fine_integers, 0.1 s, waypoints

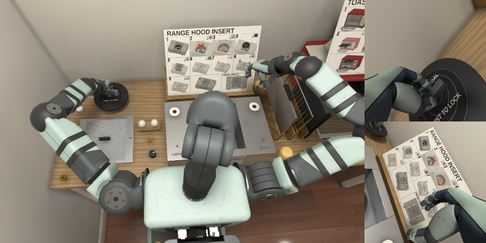R 461 -272 319, 1 0 -100, 90 43 1, 48, tips 12 9 105, 20 69 106, 5 70 105, -8 34 55. L 607 356 87, -1 0 -100, -100 1 1, 9, tips 13 -28 104, 20 -51 105, 6 -50 105, -8 -36 47. Base. Camera -66 51 975, 48 -4 -87, -7 -100 1
46110,-27186,31851,16737,26515,96,4768,1248,926,10453,1950,6945,10577,548,6962,10510,-841,3369,5512,60699,35641,8730,22072,-22317,-109,937,1342,-2847,10383,1965,-5090,10453,553,-4997,10532,-829,-3576,4721,0,0,0

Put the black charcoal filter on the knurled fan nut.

46068,-27175,31861,16791,26498,111,4801,1254,931,10454,1948,6960,10577,544,6914,10508,-843,3368,5521,57875,30432,12627,22162,-22290,-48,0,1399,-4082,9946,1897,-4633,10303,493,-4185,10162,-828,-3584,4723,-27,-36,-2
